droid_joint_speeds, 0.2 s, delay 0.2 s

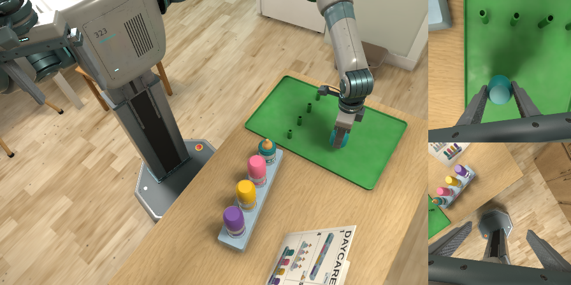R joints 135 49 -84 127 -41 101 -65, 339 -216 545, 0 0 -100, -50 -87 0, 128. L joints 87 47 -111 81 91 -67 -121, 661 390 67, 0 0 -100, -43 90 0, 55. Torso joints 846. Base. Camera 946 -227 998, -51 26 -82, 63 76 -14

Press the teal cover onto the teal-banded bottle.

[0.02, 0.00, -0.02, 0.00, 0.00, -0.01, -0.01, 0.00, 0.25, -0.07, 0.00, 0.57, 0.01, -0.16, 0.62, 0.58, -0.001, 0.000, 0.000, 0.00]
